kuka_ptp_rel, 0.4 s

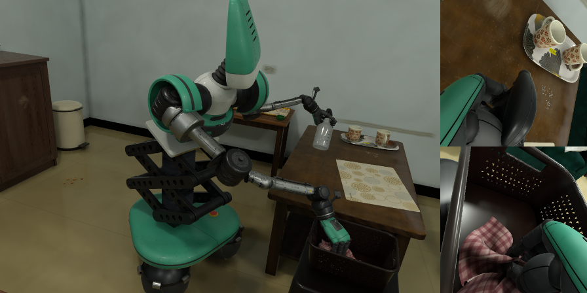R joints 86 -5 -85 48 21 -64 82, 691 75 424, 1 0 -100, 98 -20 0, 0, tips 18 49 121, 23 60 128, 3 47 123, -12 47 121, -28 49 109. L joints -11 41 74 80 57 -51 110, 308 856 650, 91 30 -30, 42 -62 66, 19, tips 12 -29 123, 22 -67 125, 4 -59 124, -13 -59 121, -27 -80 109. Torso joints 13. Base. Camera 955 -939 1183, -58 72 -38, 76 65 8

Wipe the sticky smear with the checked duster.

R: PTP_REL {A1 -0.17, A2 -0.20, A3 -0.06, A4 -0.47, A5 -0.01, A6 0.30, A7 -0.02}
L: PTP_REL {A1 0.78, A2 -6.80, A3 -5.82, A4 16.16, A5 -7.38, A6 6.12, A7 1.69}
L: GRIP(4.0)
L: SET_thumb({thumb_x -0.2, thumb_y 1.0, thumb_z 0.6})
L: SET_little({little_x 0.0, little_y 1.0, little_z -0.4})
SET_torso({t1 1.0})
